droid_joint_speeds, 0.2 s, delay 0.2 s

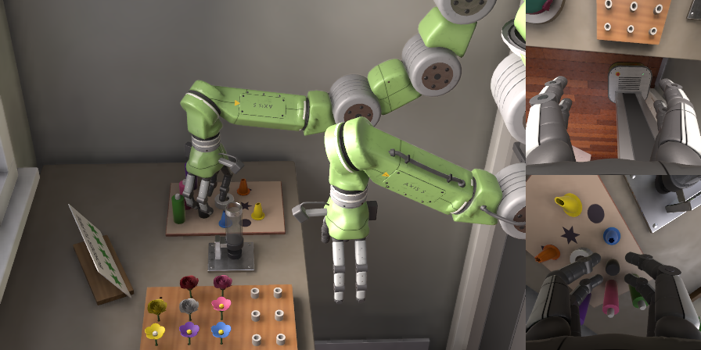R joints 1 12 35 53 137 124 82, 570 -202 60, 0 0 -100, 59 81 0, 34, tips 18 -25 146, 18 25 146, -18 25 146, -18 -25 146. L joints -5 -61 96 83 108 162 -158, 346 176 207, 0 0 -100, 0 -100 0, 126, tips 18 74 147, 18 -74 147, -18 -74 147, -18 74 147. Torso joints 743. Base. Camera 573 1171 1168, -7 -79 -60, -100 8 0

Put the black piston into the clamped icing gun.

[0.00, 0.02, -0.16, 0.00, 0.13, -0.22, 0.13, 0.73, 0.000, 0.000, 0.000, 0.000, 0.000, 0.000, 0.000, 0.000, 0.000, 0.000, 0.000, 0.000, 0.00, 0.00, 0.00, 0.00, 0.00, 0.00, 0.00, 0.00, 0.000, 0.000, 0.000, 0.000, 0.000, 0.000, 0.000, 0.000, 0.000, 0.000, 0.000, 0.000, 0.000, 0.000, 0.000, 0.00]
